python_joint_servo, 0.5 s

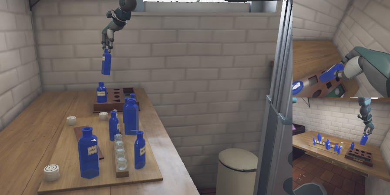R joints 22 61 92 -11 15, 652 -212 1061, 8 13 -99, 83 -55 0, 9, tips 15 30 124, 15 64 125, 7 44 68. Torso joints 947. Camera 145 840 1159, 28 -92 -28, -96 -29 0
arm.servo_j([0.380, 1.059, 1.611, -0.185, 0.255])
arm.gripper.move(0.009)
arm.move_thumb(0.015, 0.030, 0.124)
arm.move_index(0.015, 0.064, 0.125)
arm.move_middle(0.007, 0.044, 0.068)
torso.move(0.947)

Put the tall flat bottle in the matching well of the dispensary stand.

arm.servo_j([0.462, 1.318, 1.228, -0.107, 0.476])
arm.gripper.move(0.000)
arm.move_thumb(0.015, 0.034, 0.124)
arm.move_index(0.015, 0.060, 0.124)
arm.move_middle(0.007, 0.044, 0.067)
